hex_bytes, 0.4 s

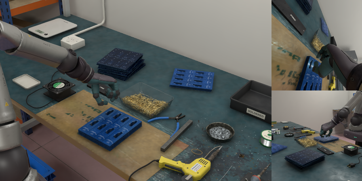R -96 772 1150, 30 90 -31, 76 -2 66, 5, tips 17 33 107, 18 61 108, 6 43 74, -10 40 66, -22 39 60. Base. Camera 821, 0 53 85, 100 1 0

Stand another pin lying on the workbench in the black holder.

AA897E5578559E19D2F39800800800800800800800800800800800800800800800800800800
